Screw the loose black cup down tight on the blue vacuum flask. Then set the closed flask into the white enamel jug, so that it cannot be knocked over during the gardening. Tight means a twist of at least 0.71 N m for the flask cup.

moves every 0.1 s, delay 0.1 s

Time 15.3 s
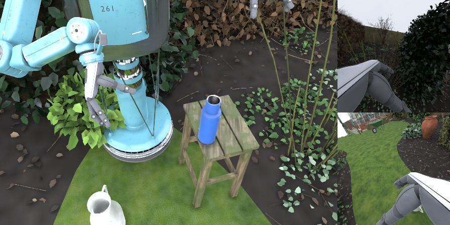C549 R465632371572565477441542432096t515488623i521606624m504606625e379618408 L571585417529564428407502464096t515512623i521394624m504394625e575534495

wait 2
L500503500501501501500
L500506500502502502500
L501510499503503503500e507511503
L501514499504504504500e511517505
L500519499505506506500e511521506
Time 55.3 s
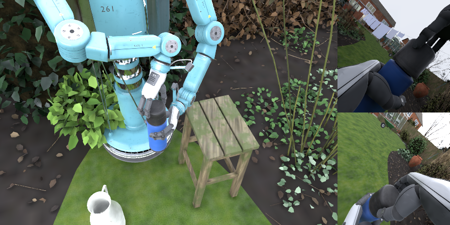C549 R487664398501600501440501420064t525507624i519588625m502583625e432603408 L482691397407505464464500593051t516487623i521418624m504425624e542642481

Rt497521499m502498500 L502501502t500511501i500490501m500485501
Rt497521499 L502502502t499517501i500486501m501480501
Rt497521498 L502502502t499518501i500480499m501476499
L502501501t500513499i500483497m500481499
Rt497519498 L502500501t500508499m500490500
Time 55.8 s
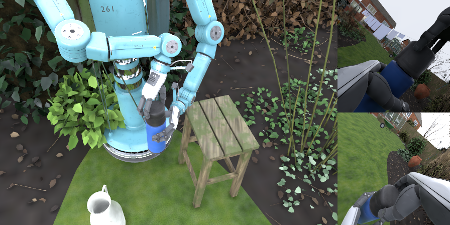C549 R487664398500600500439500420065t521507625i519589625m502585625e432603408 L483691397407505463463500593087t515504624i521400625m504403625e542642482

L508500504i500497499m500498501
Rt497519498 L516500507i500502501
L525497511i500503502
R499499499 L531491513
R490499495500496500500t498519498i500486500m502495499 L529477512i500502501
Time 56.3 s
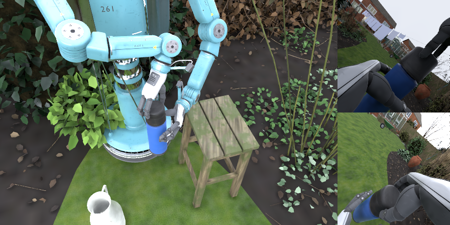C549 R487664398500600500440500420065t517507625i520589625m502586625e433603408 L490691400407505463463500593096t515512623i521392623m504394625e547640484

R479500490500492500500 L524463510
R466503483500488500500 L519454508
R458506478500485500500 L516450507
R453509475500484500500 L515448506
R452511475500483500500 L514448506
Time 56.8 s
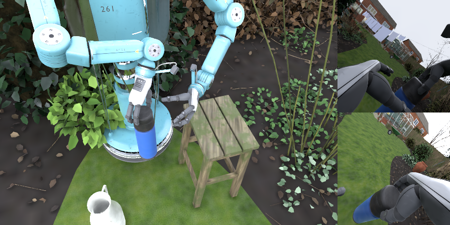C549 R474665392500600500454500411065t515507624i521589625m503586625e417602400 L502672405407506463462500593096t515512623i521394624m504394625e564629495

R452512476500483500500 L514449506
R452511476501483500500 L513453506
R452511476500483500500 L510464505
R452511475500483500500 L507475503
R453511475500483500500 L503487501
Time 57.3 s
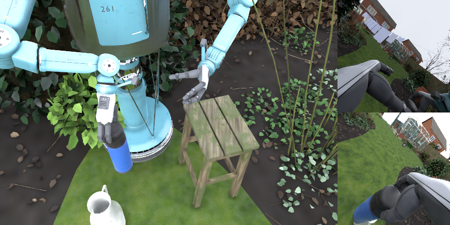C549 R449672379500600500483500401065t515507624i521589625m503586625e385598396 L509647408407506463463500593096t515512623i521394624m504394625e575615503

R453511475500484500500e449486512
R454511476500484500500e455486514
R457510478500485500500e461487515 L500500500500500500500
R466507483500488500500e472491513
R477505488500492500500e482494509
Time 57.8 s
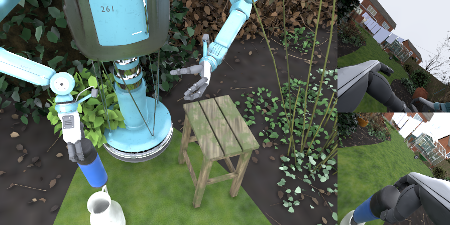C549 R424679366500600500514500401065t515507624i521589625m503586625e359592403 L510644408407505463463500593096t515512623i521394624m504394625e577613504

R489502494500496500500e492497504
hold
R500498500
hold
hold
